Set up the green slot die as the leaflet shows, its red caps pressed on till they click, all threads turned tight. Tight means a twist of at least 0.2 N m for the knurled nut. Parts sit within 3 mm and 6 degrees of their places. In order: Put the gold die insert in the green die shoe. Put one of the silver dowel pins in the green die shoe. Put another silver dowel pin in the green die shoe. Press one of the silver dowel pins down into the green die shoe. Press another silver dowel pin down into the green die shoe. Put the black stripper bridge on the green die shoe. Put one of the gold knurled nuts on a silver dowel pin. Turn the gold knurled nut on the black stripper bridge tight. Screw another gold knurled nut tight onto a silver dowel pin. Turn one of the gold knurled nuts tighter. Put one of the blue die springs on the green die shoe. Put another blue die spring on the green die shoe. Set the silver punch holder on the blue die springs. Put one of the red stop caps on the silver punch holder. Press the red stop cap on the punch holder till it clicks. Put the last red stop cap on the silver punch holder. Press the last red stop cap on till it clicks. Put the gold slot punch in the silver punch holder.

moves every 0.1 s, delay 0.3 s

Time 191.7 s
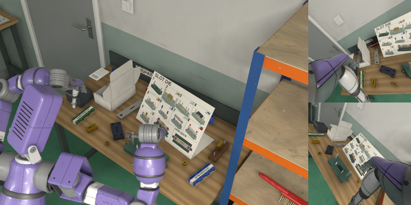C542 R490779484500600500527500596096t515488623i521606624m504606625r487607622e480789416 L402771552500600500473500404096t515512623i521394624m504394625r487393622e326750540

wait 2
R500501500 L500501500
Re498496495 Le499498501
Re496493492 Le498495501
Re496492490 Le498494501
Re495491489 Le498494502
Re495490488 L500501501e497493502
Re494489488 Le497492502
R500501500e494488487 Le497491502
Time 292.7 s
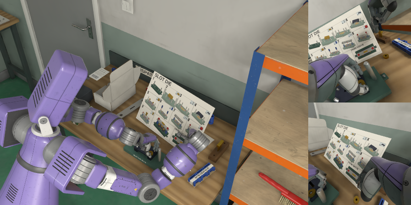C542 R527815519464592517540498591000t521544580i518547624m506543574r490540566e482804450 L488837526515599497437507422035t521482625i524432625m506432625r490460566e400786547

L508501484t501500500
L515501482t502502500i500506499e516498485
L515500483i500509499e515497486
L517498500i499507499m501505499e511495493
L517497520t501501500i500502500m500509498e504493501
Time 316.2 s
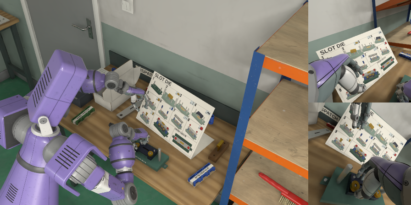C542 R472837539506600504580493559035t508518625i523567625m506568625r490540566e458821454 L474807574522594474413508452029t515475625i524431625m506431625r490460566e367768572

R495502482t500503500
R508501482t498498500
R510501480t497496501m499491498
R512501487m500491498
R521499505i498491499m500494499e512494504
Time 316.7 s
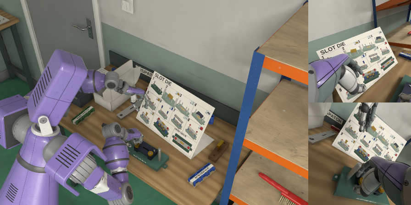C542 R465837538507600505580492559029t518529623i524569625m507576627r490540566e455823453 L474807575522594474413508452029t515475625i524431625m506431625r490460566e367768572

R520497519i498490499m501500500e511492516
R505498517i499497500m500502501
R493499514i500501500
R492500516
R488500513t510509500
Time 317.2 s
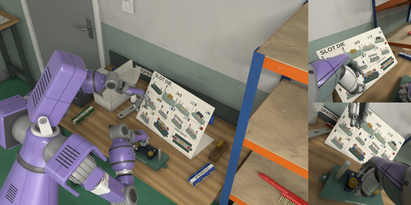C542 R473837537506600504580492559030t513522625i524568625m506566625r490540566e459821451 L474807574522594474413508452029t515475625i524431625m506431625r490460566e367768572

R478502499t512514499
R479503486t508514498
R493502482t501503500
R507501482t497498500m500497499
R511502479t496496501m499491498
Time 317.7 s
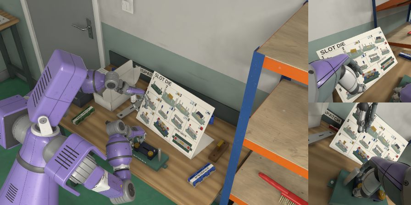C542 R467837541507600504580492559030t516524625i524569625m506569626r490540566e456821456 L474808575522594474413508452029t515475625i524431625m506431625r490460566e367768572

R513501487m499490497
R520499506i498491499e512494505
R519497519i499491499m500500499
R506498518i500497500m500502501
R493499514i500501500
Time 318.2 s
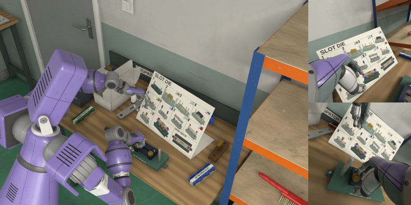C542 R469838533507600505580492559032t515525624i525575626m506568625r490540566e457823448 L475808575522594474413508452029t515475625i524431625m506431625r490460566e367768572

R492499516t506507499
R489500512t510510499i500501500
R478502498t512515499
R478503486t508515498
R490504482t501504500
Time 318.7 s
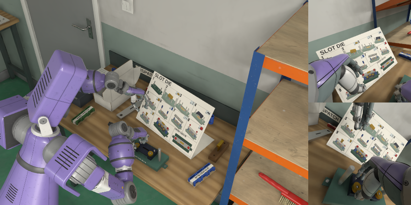C542 R471837541506600504580493559040t507514625i524569625m506568625r490540566e458821455 L474807574522594474413508452029t515475625i524431625m506431625r490460566e367768572

R503504482t498498501m501485497
R510501480t497496501m500490497e509500480
R513501487t498497500m500489497e510498486
R520499506i498492499e510494504
R519497518t499499500i498491499m500501501
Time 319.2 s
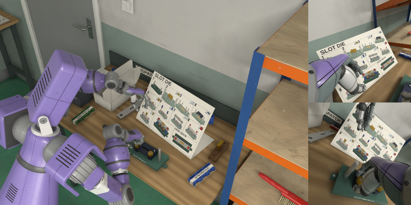C542 R466837536507600505580491559030t517528624i524572626m507575627r490540566e456823451 L474808575522594474413508452029t515475625i524431625m506431625r490460566e367768572

R504498517i500498499m500503501
R493500514m500504501
R492500516t506507500i500502500
R492500513t510510500
R489501502t512515499
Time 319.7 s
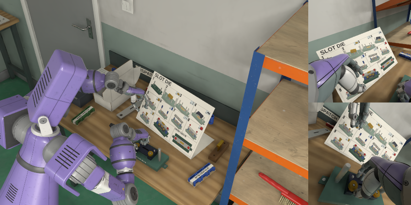C542 R473837538506600504580493559033t510519625i523567625m507567625r490540566e459821453 L474807575522594474413508452029t515475625i524431625m506431625r490460566e367768572

R489501495t511517498
R493501494t505512498
Rt501505499m500495499
Rt497497500m500493498
Rt496494501m499491498
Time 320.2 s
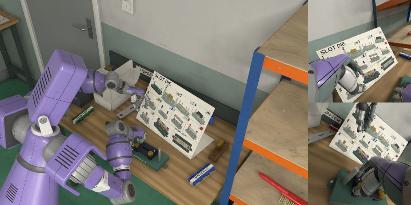C542 R468837541507600505580492559030t518526624i523569625m507573626r490540566e456821456 L474808575522594474413508452029t515475625i524431625m506431625r490460566e367768572

Rt495492501i500502500m499492498
R498503498m500492497
Rt499497500m500495498
Rm500502500
R501499500m500504501
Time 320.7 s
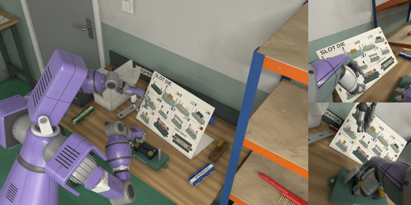C542 R468837541507600505580492559030t516525624i523569625m506572626r490540566e456821455 L474808575522594474413508452029t515475625i524431625m506431625r490460566e367768572

hold
R501499499499493500500
R501500497498480501500
R501500496498470502500e527491478
R502501495497466503500
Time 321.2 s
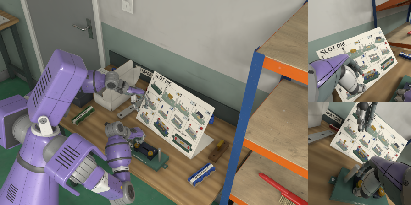C542 R467837540506600505580492559033t515523624i523571625m506570625r490540566e456822455 L474807575522594474413508452029t515475625i524431625m506431625r490460566e367768572

R504500496497465503500
R504500498497465502500
R503500499498472502500m500501501
R502500499499486502500m500502501
hold
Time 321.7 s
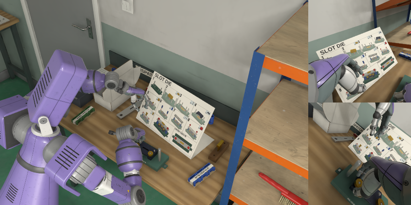C542 R468837538502600501540498592033t515522624i523571625m506570624r490540566e469816445 L474807575522594474413508452029t515475625i524431625m506431625r490460566e367768572

Rm501503501
R500501500500500500500
Rt500504500i500496500m500497501
hold
Rt500504500i500496500m500496500
Rt500504500i500496500m500495500
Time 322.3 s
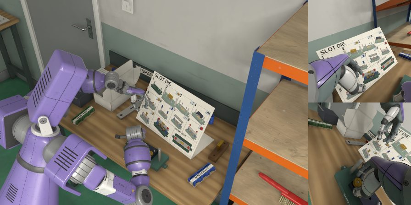C542 R469837537500600500515500599033t515523624i523571625m506570625r490540566e474812443 L474807575522594474413508452029t515475625i524431625m506431625r490460566e367768572

Ri500496500m500495500
Rt500504500i500496500m500495500
Rt501507498i500496499m500496498
R500501500t503530488i498486495m499486493r500500498
R500501500500503500500t507547474i497476490m499477487r500500497
